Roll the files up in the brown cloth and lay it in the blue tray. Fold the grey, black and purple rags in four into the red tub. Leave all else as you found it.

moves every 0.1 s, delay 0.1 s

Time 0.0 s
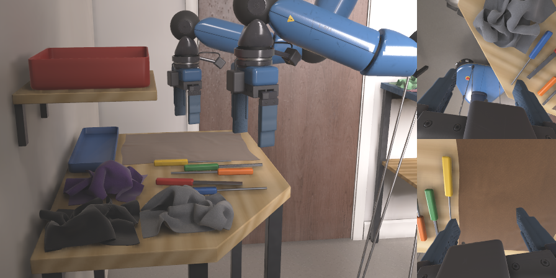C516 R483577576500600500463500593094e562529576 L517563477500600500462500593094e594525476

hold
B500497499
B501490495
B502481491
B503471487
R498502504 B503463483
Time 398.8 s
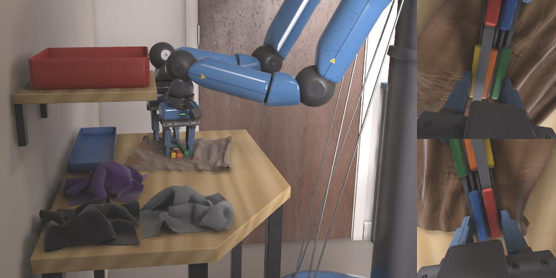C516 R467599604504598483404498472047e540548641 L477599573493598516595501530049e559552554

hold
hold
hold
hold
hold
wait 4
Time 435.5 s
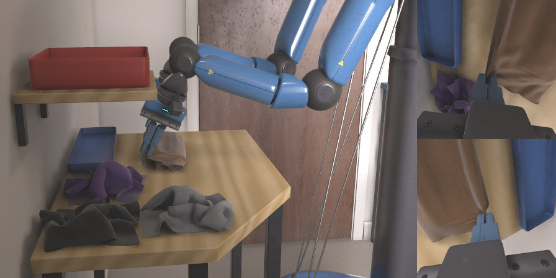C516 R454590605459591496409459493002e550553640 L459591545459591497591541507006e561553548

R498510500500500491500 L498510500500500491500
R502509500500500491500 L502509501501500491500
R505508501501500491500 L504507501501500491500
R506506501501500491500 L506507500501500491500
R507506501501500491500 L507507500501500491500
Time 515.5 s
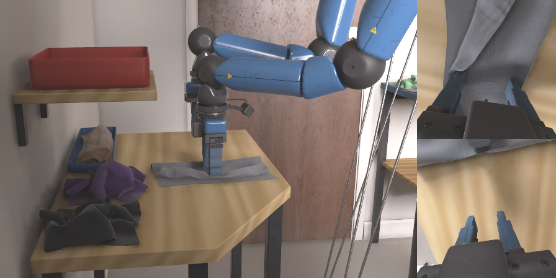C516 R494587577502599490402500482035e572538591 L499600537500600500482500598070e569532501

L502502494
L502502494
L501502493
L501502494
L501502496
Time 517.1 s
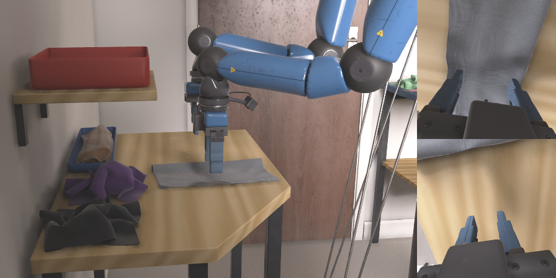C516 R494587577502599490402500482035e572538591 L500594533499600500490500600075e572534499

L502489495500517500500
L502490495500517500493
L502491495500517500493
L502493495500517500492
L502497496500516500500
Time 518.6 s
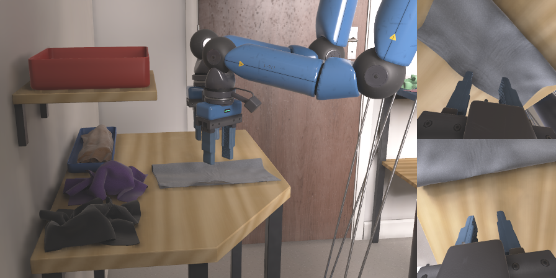C516 R496588566502600491402500482035e573538589 L502589526498600504577499564045e577536494

R502501483 L501500497501517501495
R503501483 L501500497501517501500
R503501483 L502500497500516501497
R503501483501500501500 L502500496500516501500
R503501484 L502500496501516500500
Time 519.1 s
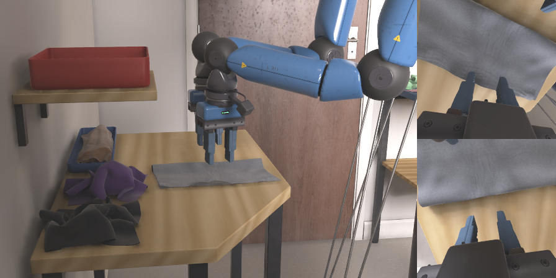C516 R497589556502600492402500482035e572538587 L503589525498600506593500536037e579536493

R502500487 L501500498501513500500
R501500491 L500500498500509501500
L500500499500505501500
R500500499
hold
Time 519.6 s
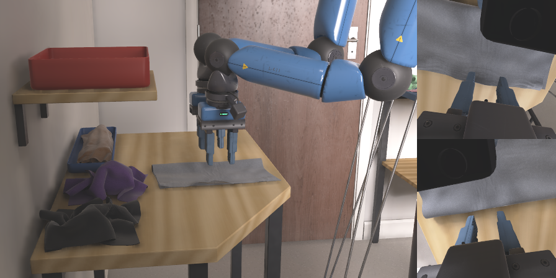C516 R498589551501600493402500482035e571538586 L503589523498600507598500518037e579537492

hold
R499502497500499500503 L500503498500499500500
R498507493501498500505 L499507496499498499503
R496512491501498500500 L498512495499498499500
R496515490501498500500 L498514495499498500500
R498514493501498500500 L499513496
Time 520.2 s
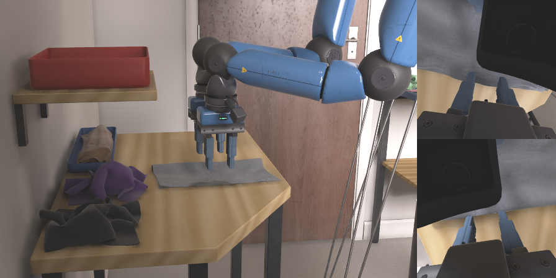C516 R497592548501600494402500480040e569537584 L503592522499600506598500520037e579536492

R499511498 L500510498
R500511500 L501510500
R501511500 L501511501
R501509500 L500509500
R500507500 L500506500
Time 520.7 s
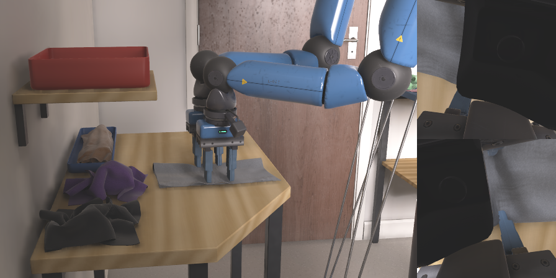C516 R497599546501600495402500478040e568537583 L503599521499600505598500521040e579536492

hold
hold
R500503501500500500493 L500504500500499500493
hold
R500503500500500499493 L500504500500500500500
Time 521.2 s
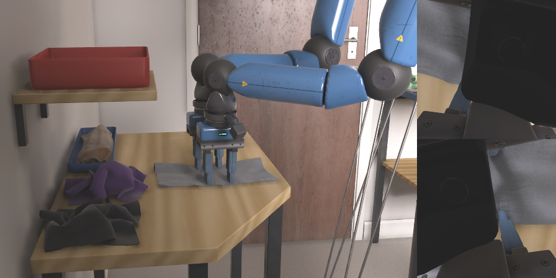C516 R497600546501600495402499478040e568537583 L502600521498600505598500522040e579536492

hold
R500503501500500500493 L500504500500500500493
hold
R500503500500500499493 L500504499500500500493
hold
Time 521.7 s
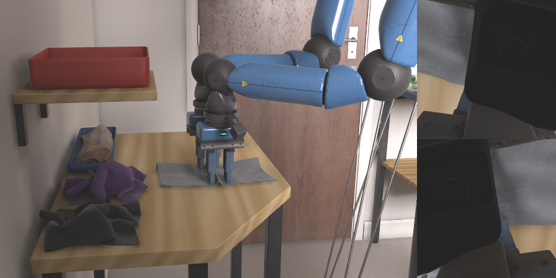C516 R497600546500600495402499478026e568537583 L502600521499600505598500522027e579536492

R500503501500500500493 L500504500500500500493
hold
R500503500500500500495 L500504499500500500495
hold
R500504501500500499497 L500504500500500500497
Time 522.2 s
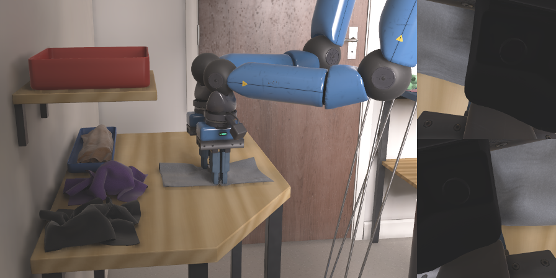C516 R497600546500600494402499478009e568537583 L502600521498600505598500522009e579536492

hold
R500503501501500500497 L501504499500500499497
hold
hold
hold
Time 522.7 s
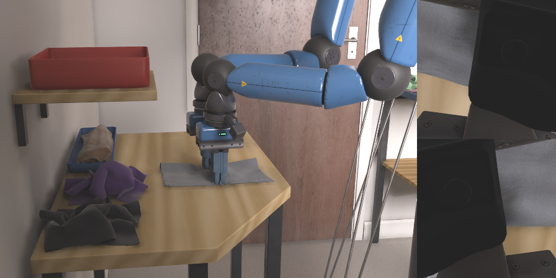C516 R496600546500600495402499478003e568537583 L502600521499600505598500522002e578536492

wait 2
R501498501 L501499500500500500500
R501493501500501501500 L501493500500500501500
R500485500499501502500 L500485499499500503500
R500478500499500503500 L500479499499500504500
R501476500499500504500 L501477500499501504500
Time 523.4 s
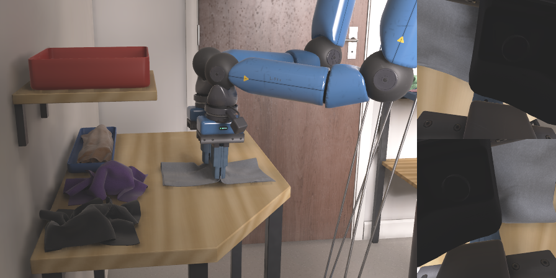C516 R496595546498600494402497479003e570538584 L502595521496600505598503522002e580537492

R501477499499500505500 L500476499499501504500
R500476499499501505500 L499476499499501505500
R499475499499501505500 L498475499499501506500
R499477498499501505500 L498476498498500506500
R499477498499501506500 L499477497498500506500
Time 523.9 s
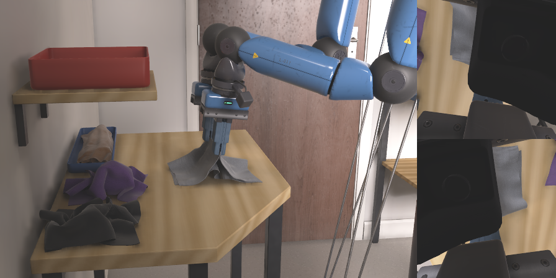C516 R497582546489599492403487480003e573538586 L502582520486599503597513520002e584538491

R499477498499501506500 L499478498499501506500
R500477497499501505500 L499478497499501505500
R500478497499501505500 L499477497499501505500
R499479497499500506500 L498478497499501505500
R499483498499500505500 L499483497499500504500
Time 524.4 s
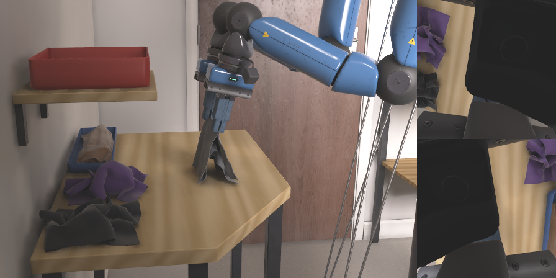C516 R496569545478597490405476482003e575538586 L501569519476597501595524518002e586538491

R500488499 L499488498499500503500
R500494499500500501500 L500494499
L500498500500500501500
hold
hold
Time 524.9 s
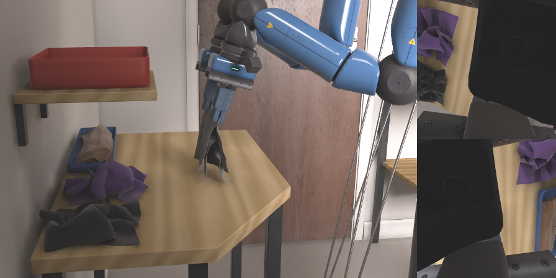C516 R496565544474596490405473482003e576539586 L501564518472596500594528518002e586538491

R500499500
hold
hold
hold
hold
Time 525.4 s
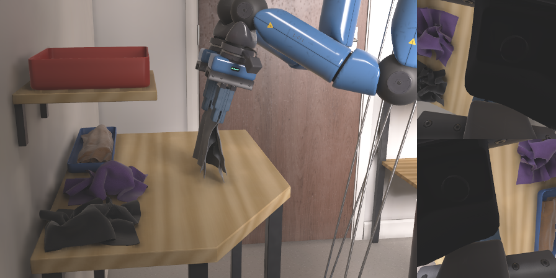C516 R496564544474596490405473482003e576539586 L501564518472596500594528518002e586538491

hold
hold
hold
R500502500500500499500 L500501500500500499500
R500504500501500497500 L500503500501500496500
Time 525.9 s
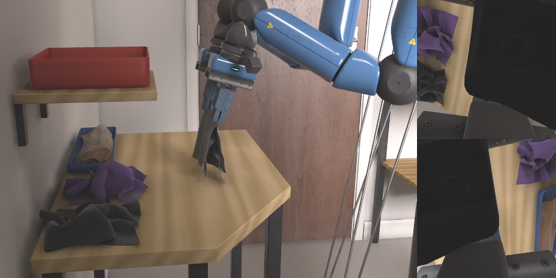C516 R496565544474596490405473482003e576539586 L501565518472596500595527518002e586538491

R501506500501500494500 L501506500501500494500
R501508500501500492500 L501508500501500492500
R500510501502500491500 L500510500502500491500
R501512501502500491500 L500512500502500492500
R501516500501500493500 L501516500501500493500
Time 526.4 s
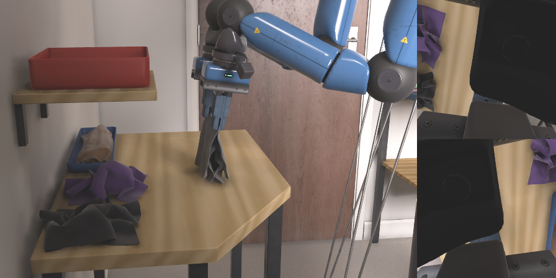C516 R496569544488599492403486482003e571538584 L501569518486599503597514518002e582537492

R501520500501500494500 L502520500501500494500
R501522500501500494500 L501523500501500494500
R501523500501500495500 L501523500501500495500
R500519500501500496500 L500518500501500496500
R500512500501500497500 L500512500501500497500
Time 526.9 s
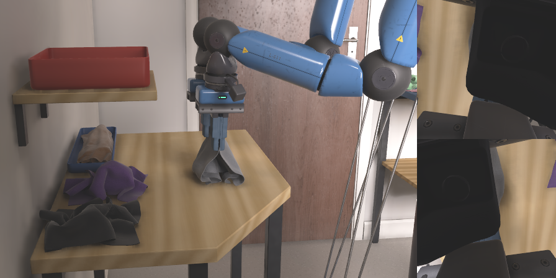C516 R497581544499600494402498481003e568537583 L502581518497600505598502518002e579536492

R500506500 L500506500
hold
R501499501
hold
hold
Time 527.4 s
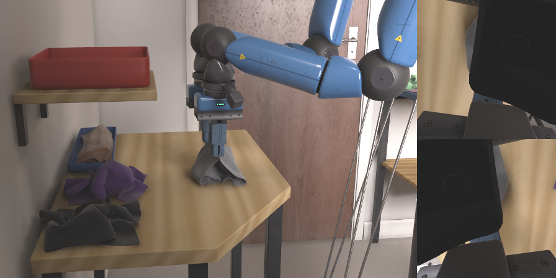C516 R497583544501600495402500481003e567537582 L501583518499600505598500518002e578536492

hold
R500500500500500500522
hold
hold
hold
hold
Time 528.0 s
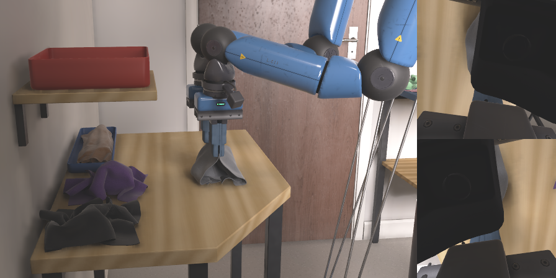C516 R497583544501600495402500481007e567537582 L501583518499600505598500518002e578536492

hold
R500499500
R499492501
R499484504500500500506
R499479513499501500500
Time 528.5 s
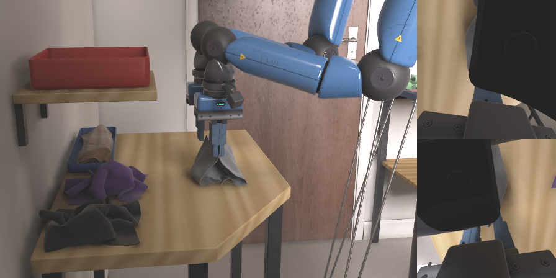C516 R496581545501600495402500481031e567537582 L501583518499600505598500518002e578536492

R497478523499501501500
R496485531498501502500
R496494536498501503500 L500499501
R496499538498501503500 L500494502499501501500
R495500538498501503503 L499488504499501503500
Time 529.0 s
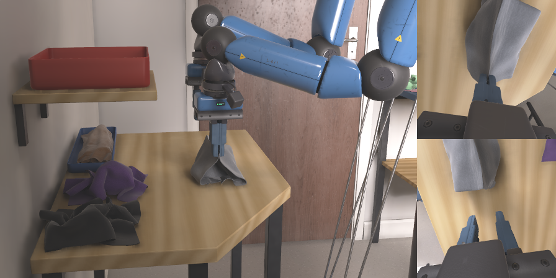C516 R495573560497600491401496483031e569538586 L501583518498600505598501518002e578536492

R495500537498501503500 L498481506498501505500
R495500537498501503500 L496475507497501506500
R496500537498501503500 L496473508497501507500
R495500537498501503500 L496473509497502507500
R495501538498501503500 L496473509498502507500
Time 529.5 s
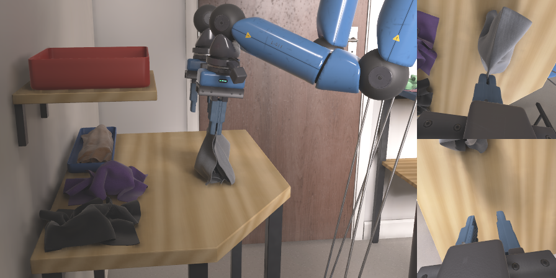C516 R492573581491599486402489485034e573538591 L500571522487599501598512516002e578536493

R495502538498501502503 L495473510498501507500
R495503537499501501500 L495473512498501507500
R495504537 L495474514499501507500
R495505537 L495477517501501506500
R495506538501500501503 L494479520502501506500
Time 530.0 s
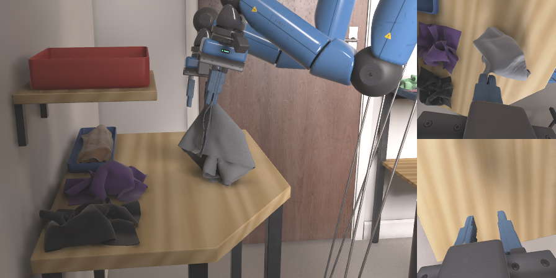C516 R489575602489598484402487487037e572538595 L497556529474597498596526513002e576535497

R495506538 L494480521502500506500
R496505537 L494480522502500506500
R497504530 L494480522502501506500
R497503521 L494480522503501505500
R498502511 L494480521503501505500
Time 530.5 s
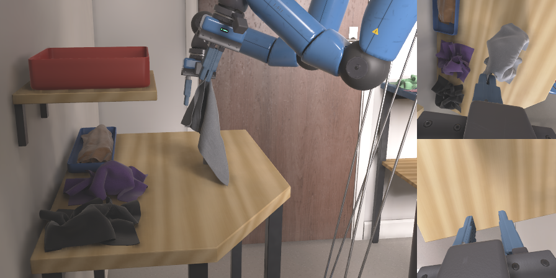C516 R487578621488598484402486487040e566537600 L494545541464593502593536513002e572533502

L494480521503500506500
R500499500500500500500 L494480521503500506500
L495480521502501505500
L495480522502501505500
L494481522502500506500
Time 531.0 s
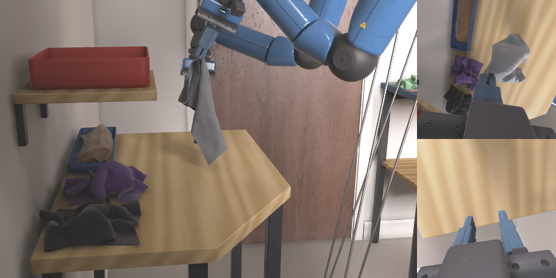C516 R486578623488598484402486487040e565536601 L490533553455589507589544514002e568530509

L494480522503500506500
L494479522503501505500
L494480521502500505500
L495480520502500506500
L496483517502501505500
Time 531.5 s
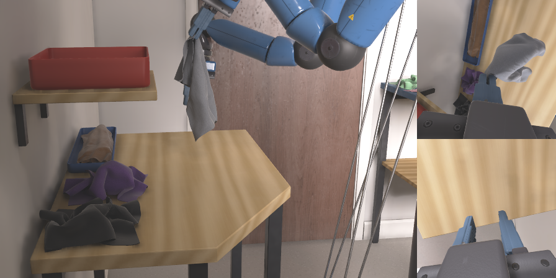C516 R486578623488598484402486487040e565536601 L487523565446583511584552516002e564526517

L497488513502501503500
L498494506501500502500
hold
L500500500
hold
